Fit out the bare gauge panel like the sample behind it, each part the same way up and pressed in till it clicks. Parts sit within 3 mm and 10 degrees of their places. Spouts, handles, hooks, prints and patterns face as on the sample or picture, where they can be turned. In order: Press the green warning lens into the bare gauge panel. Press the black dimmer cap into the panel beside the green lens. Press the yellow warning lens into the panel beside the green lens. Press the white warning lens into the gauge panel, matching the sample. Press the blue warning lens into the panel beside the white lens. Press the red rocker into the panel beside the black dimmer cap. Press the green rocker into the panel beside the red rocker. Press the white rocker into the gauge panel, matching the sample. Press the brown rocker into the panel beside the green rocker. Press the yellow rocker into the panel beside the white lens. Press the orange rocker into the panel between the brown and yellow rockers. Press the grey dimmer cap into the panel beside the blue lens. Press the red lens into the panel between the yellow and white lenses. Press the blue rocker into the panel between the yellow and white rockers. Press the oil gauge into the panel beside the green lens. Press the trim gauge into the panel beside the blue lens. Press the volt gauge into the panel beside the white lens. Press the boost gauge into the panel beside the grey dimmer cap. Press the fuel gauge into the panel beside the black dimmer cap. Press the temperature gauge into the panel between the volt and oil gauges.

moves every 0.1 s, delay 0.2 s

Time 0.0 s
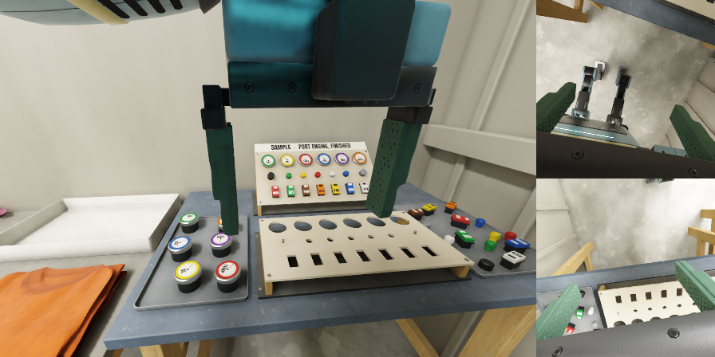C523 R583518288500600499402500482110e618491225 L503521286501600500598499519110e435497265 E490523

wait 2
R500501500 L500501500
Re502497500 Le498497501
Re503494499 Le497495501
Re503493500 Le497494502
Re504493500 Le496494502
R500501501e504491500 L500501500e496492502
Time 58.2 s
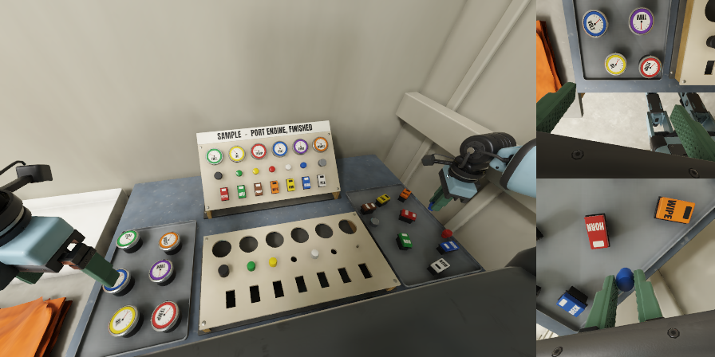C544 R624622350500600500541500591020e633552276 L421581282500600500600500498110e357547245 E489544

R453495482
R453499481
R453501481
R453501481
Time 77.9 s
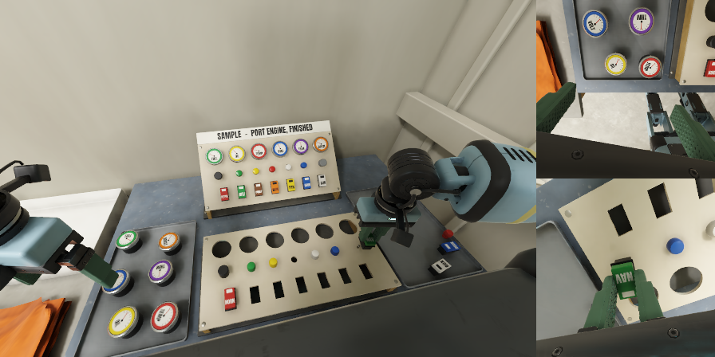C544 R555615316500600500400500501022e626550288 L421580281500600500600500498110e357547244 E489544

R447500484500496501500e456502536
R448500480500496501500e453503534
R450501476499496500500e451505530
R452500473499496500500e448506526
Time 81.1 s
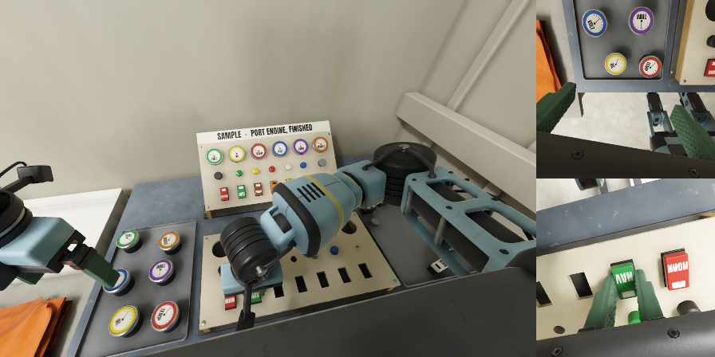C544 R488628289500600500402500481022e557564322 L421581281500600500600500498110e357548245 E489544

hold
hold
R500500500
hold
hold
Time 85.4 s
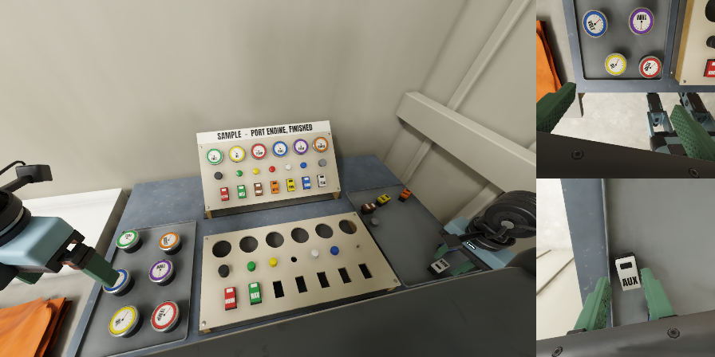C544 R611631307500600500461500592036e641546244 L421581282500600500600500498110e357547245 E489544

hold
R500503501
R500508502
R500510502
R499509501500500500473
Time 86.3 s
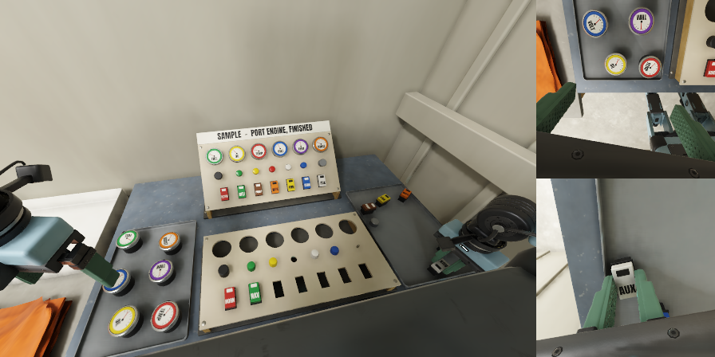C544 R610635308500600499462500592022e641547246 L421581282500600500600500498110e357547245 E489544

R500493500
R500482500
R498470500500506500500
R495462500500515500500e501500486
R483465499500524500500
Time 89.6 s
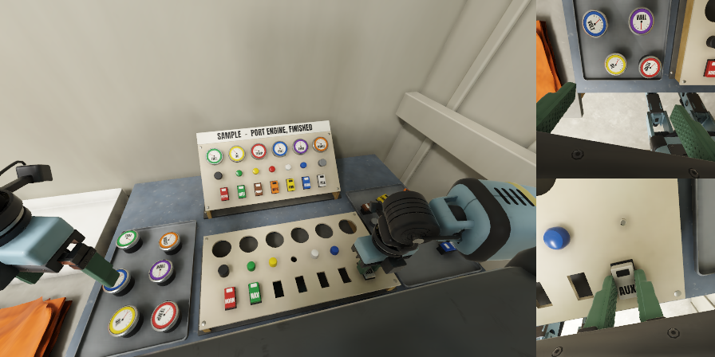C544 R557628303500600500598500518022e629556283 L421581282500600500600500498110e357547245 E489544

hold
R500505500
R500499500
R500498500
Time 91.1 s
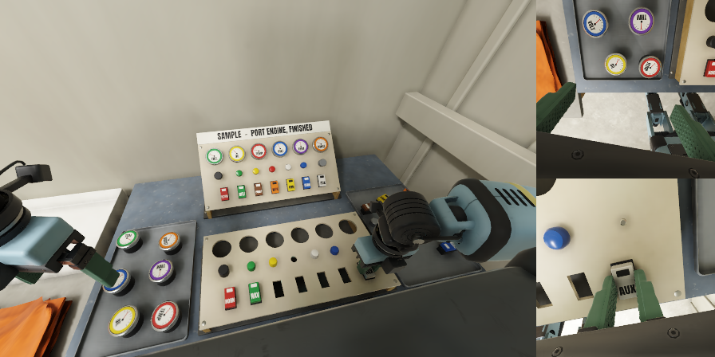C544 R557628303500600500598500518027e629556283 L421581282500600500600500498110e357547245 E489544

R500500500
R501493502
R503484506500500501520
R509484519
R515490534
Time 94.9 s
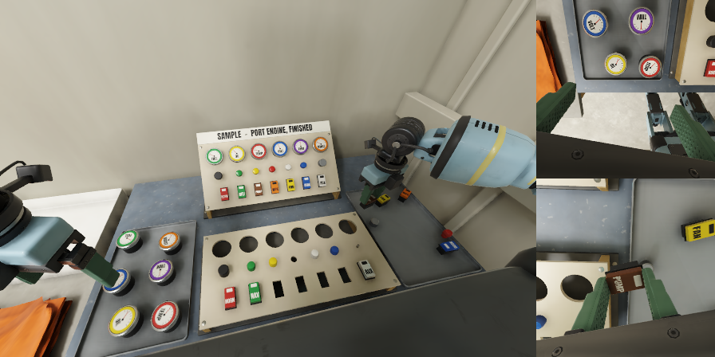C544 R569616348500600501589500546039e622552293 L421581282500600500600500498110e357547245 E489544

R458500465500479500500
R458501465499479500500
R457500465499479500500
R457500465500479500500e478501521
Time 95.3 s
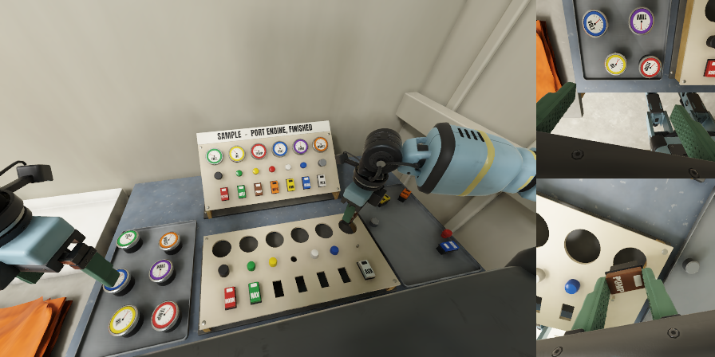C544 R550615333500600500569500572039e619552296 L421581282500600500600500498110e357547245 E489544

R457500465500479501500
R458500466500479501500
R458500466500479500500
R456500467499479500500
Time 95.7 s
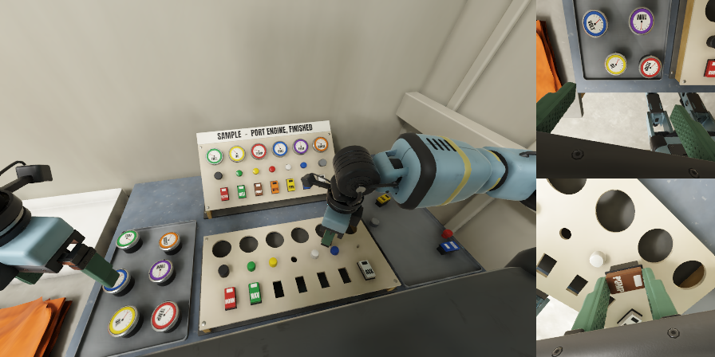C544 R532615317500600500542500591039e610553305 L421581281500600500600500498110e357547245 E489544

R455500468499479500500e452502525
R457501468500479500500
R462503469500479500500
R472507474500481501500
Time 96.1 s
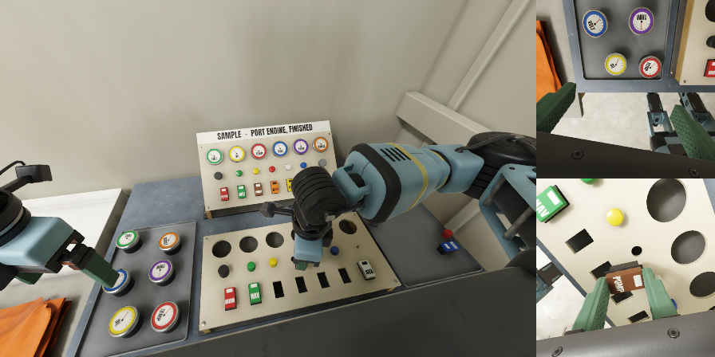C544 R513615302500600500511500599039e591555316 L421580281500600500600500498110e357547244 E489544

R483511481500484501500
R492511489500489500500
R498509496500493500500
hold
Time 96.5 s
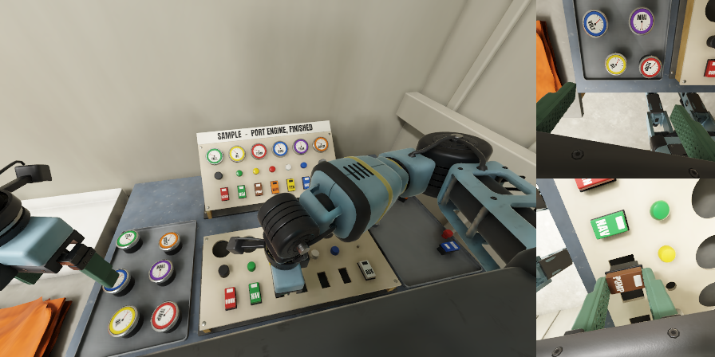C544 R502619292500600500484500599039e574558321 L421580281500600500600500498110e357547245 E489544

hold
R500500501
hold
hold
hold
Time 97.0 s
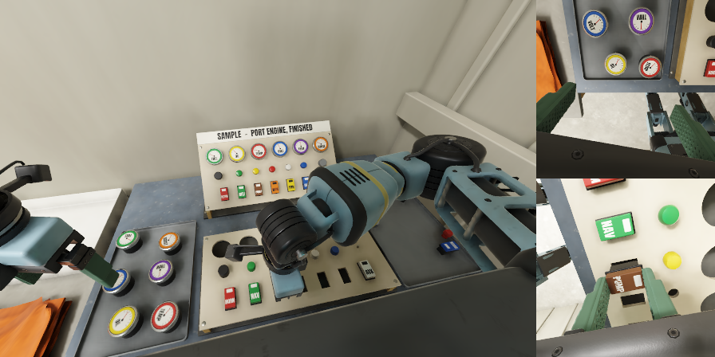C544 R502620292500600500480500598039e573559321 L421580281500600500600500498110e357547245 E489544

R500503500500501500500
R500505499500502500500
R500506499
R500507500
R500511500
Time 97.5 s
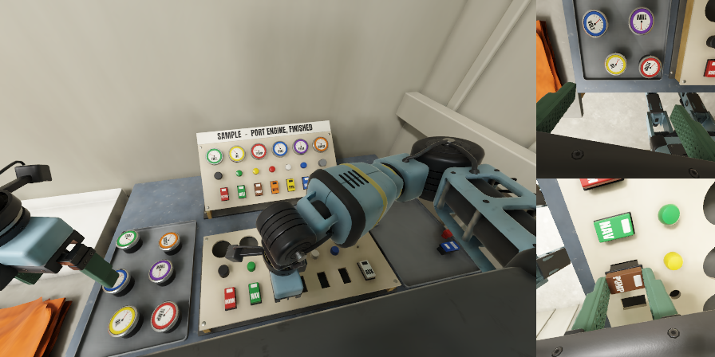C544 R502622292500600500482500598039e573560321 L421580281500600500600500498110e357547244 E489544

R500514500
R500516500
R500515500
R500512500
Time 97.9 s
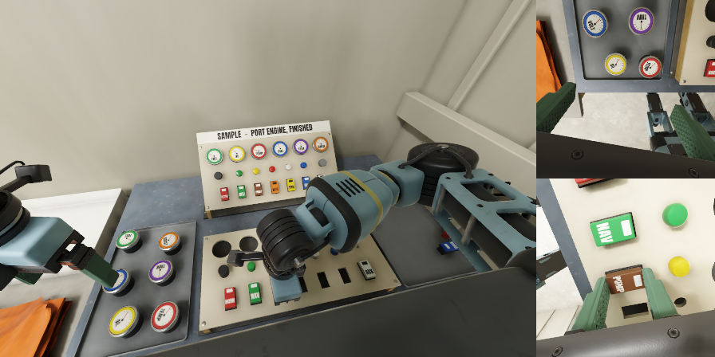C544 R502627292500600500482500598039e573563320 L421580281500600500600500498110e357547244 E489544

hold
hold
hold
R500506500
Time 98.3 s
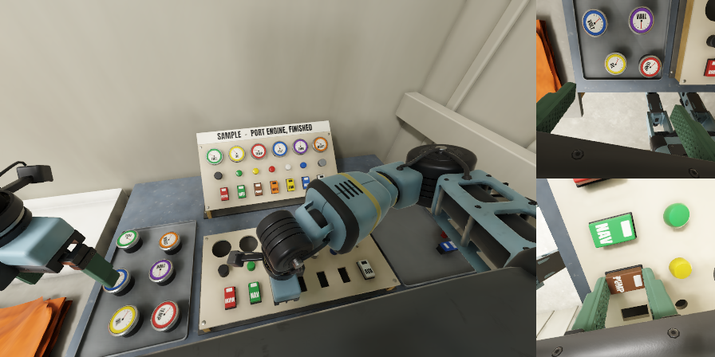C544 R502627292500600500482500598039e573564321 L421581282500600500600500498110e356548245 E489544

R500500500
R500499500
hold
hold
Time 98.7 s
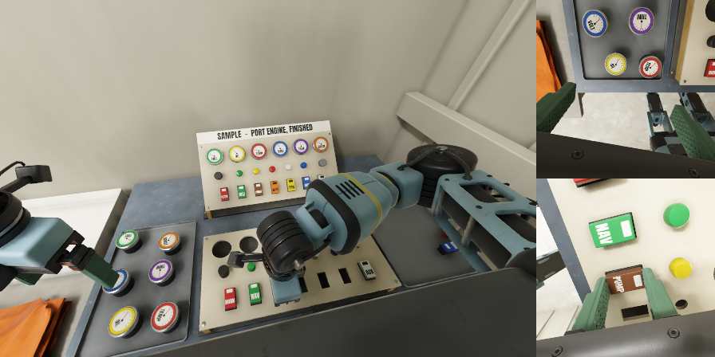C544 R502627292500600500482500598039e573564320 L421580281500600500600500498110e357547244 E489544

hold
R500499500500500500510
hold
hold
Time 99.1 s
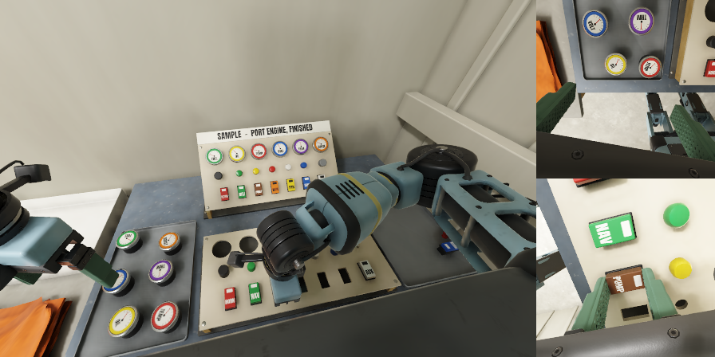C544 R502627292500600500482500598039e573564320 L421580281500600500600500498110e357547244 E489544

hold
R500499500
R501492503
R505485508500499500487e508486501
R517487519500497500500e524484497
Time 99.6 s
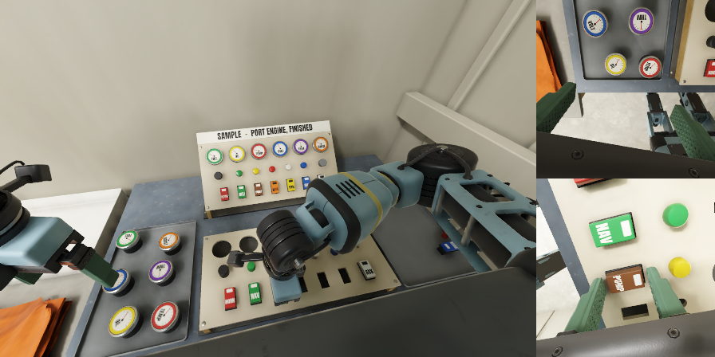C544 R502626292500600500482500598049e573564320 L421580281500600500600500498110e357547244 E489544

R529492528500497500500e540487491
R539497531499497500500e548490485
R544499530500496500500e550491480
R545500529500496500500e548492477
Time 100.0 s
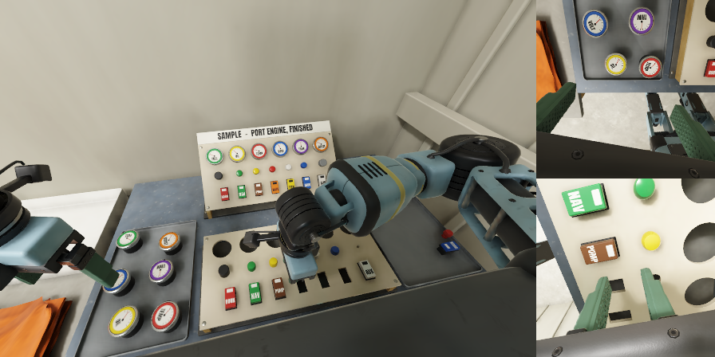C544 R511621301499600500478500598036e583558319 L421580281500600500600500498110e357547245 E489544

R544500530500497500500e543492476
R544501531500497499500e538493475
R543501532500497499500
R542500533500497500500
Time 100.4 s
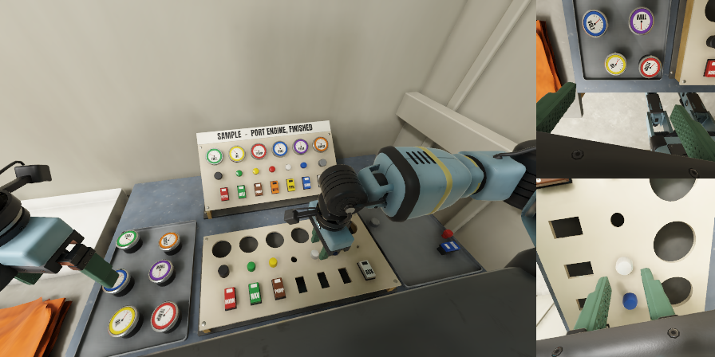C544 R530621314499600500473500596036e604554309 L421580281500600500600500498110e357547244 E489544

R542501533500496500500
R542500534501496499500
R542500533501497499500
R542500533500497500500
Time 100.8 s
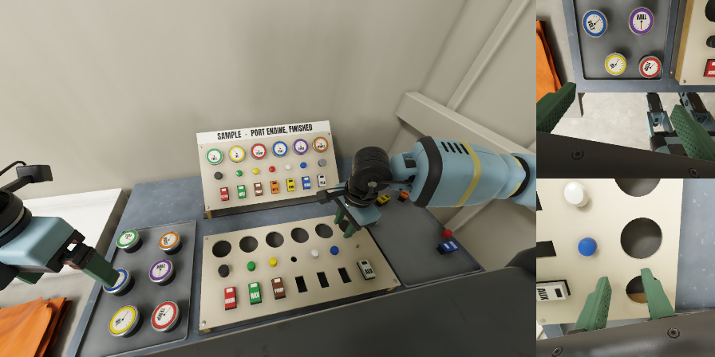C544 R549622329499600499468500595036e617552299 L421581282500600500600500498110e357547245 E489544

R543501533500497500500
R543501533500496499500e506496494
R542500532500496499500e503496497
R542500533501497500500e501498499
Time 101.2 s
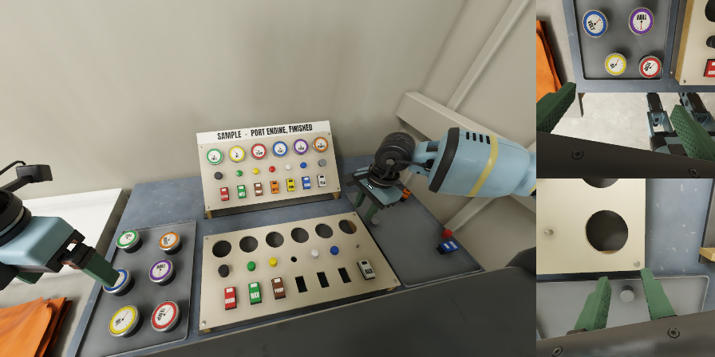C544 R568622344499600499464500593036e623552293 L421581282500600500600500498110e357547245 E489544

R542500533501497500500
R541505531500496499500
R537510529500496499500
R528516522500497499500
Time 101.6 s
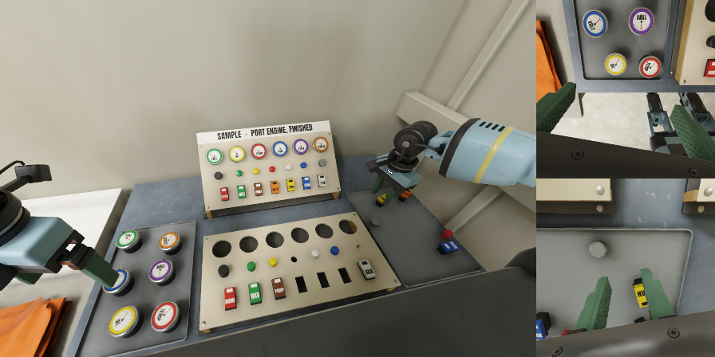C544 R586622358499600500459500591036e623550292 L421580281500600500600500498110e357547245 E489544

R517520514500498500500
R507518506501498500500
R502512502
R500506500
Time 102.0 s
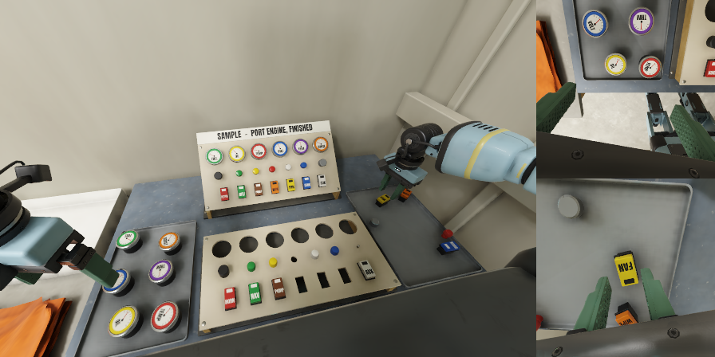C544 R597629366499600499455501589036e620553296 L421580281500600500600500498110e357547244 E489544

hold
hold
hold
R499504500
R498508499
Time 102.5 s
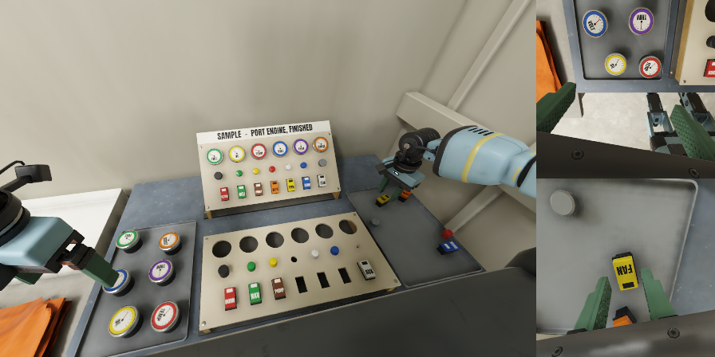C544 R597632366500600500454500589036e619555296 L421580281500600500600500498110e357547245 E489544

R499510499
R500508500
R500505500
hold
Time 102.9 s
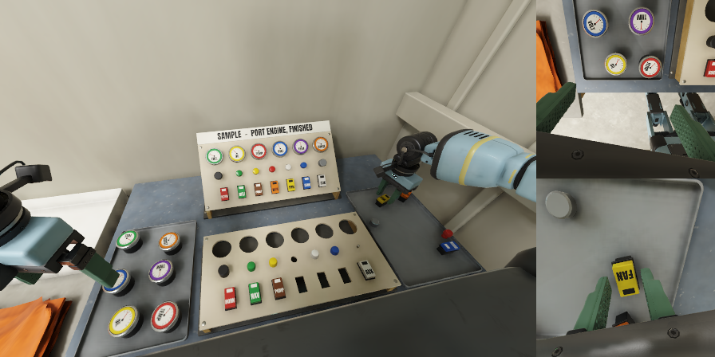C544 R597635366500600500454500589036e619556296 L421580281500600500600500498110e357547244 E489544

hold
R500500500500500500473
hold
hold
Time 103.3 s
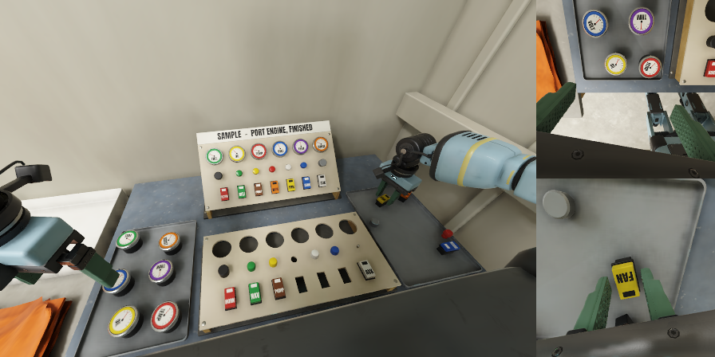C544 R597635366500600500454500589033e619556297 L421580281500600500600500498110e357547245 E489544

hold
R499498500
R500489500
R500478500500499500500
R497466497500496500500
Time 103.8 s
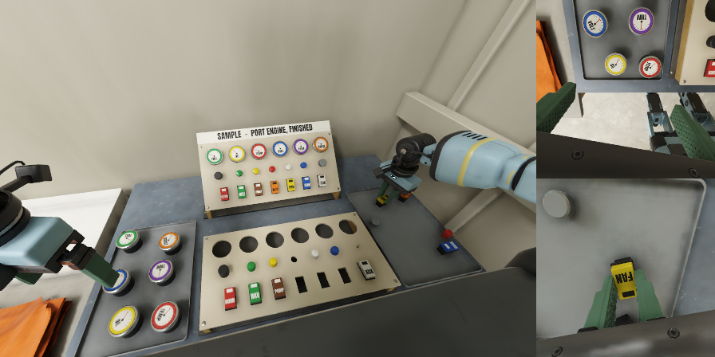C544 R597635366500600500454500589022e619556297 L421580281500600500600500498110e357547244 E489544

R493459492500492500500
R483465482499487500500
R472477472499484500500
R466489466500483500500e509493489
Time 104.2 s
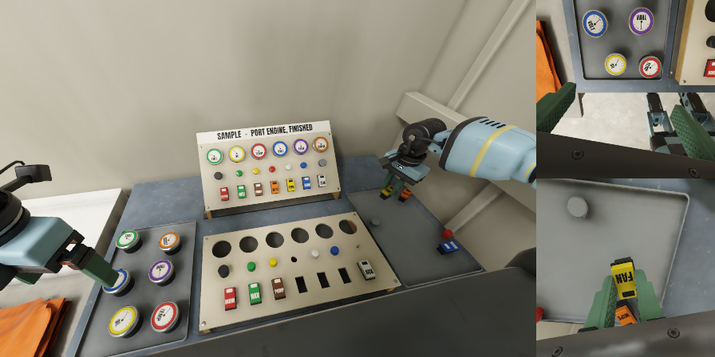C544 R595622365500600500449500586022e622552294 L421580281500600500600500498110e357547244 E489544

R464496463500482500500
R463499462499482500500
R463500463499482500500
R463501463499482501500
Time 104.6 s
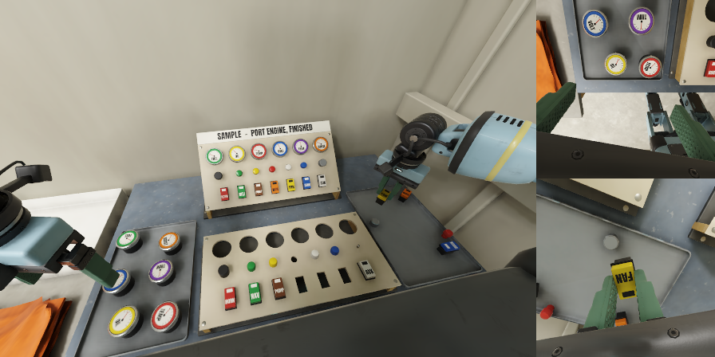C544 R581615351500600500428500570022e626549289 L421580281500600500600500498110e357547245 E489544

R463501462499482501500
R464500463500483500500
R464500463500483500500e492498510
R463500463499482500500
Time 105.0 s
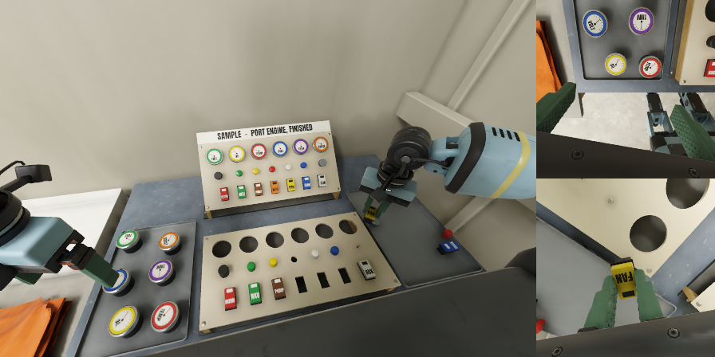C544 R565615334500600500412500548022e626549288 L421580281500600500600500498110e357547244 E489544

R463500463499482501500
R464501462499482501500
R464500463500483500500
R464501465500483500500
